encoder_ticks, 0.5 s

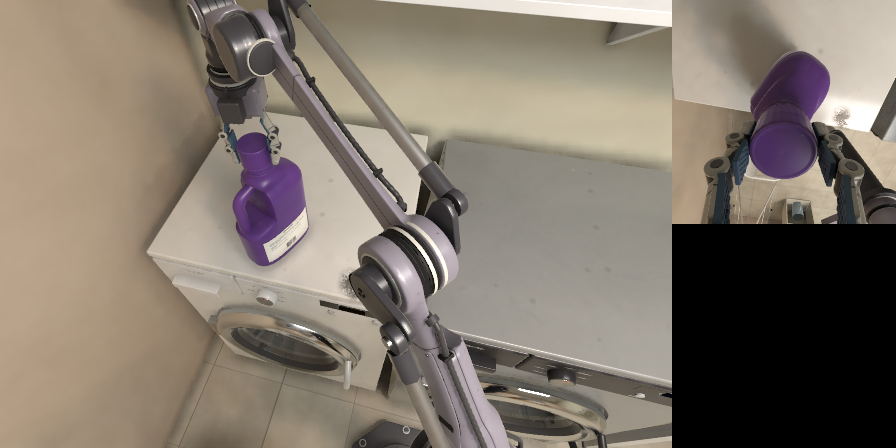R joints -4 40 72 0 91 -141, 571 41 279, -1 -1 -100, -58 -82 1, 56. Camera 85 149 729, 51 -28 -82, -51 -86 -3
2000,2503,2872,2043,3078,448,56

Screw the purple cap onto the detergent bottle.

2000,2488,2922,2044,3079,639,46
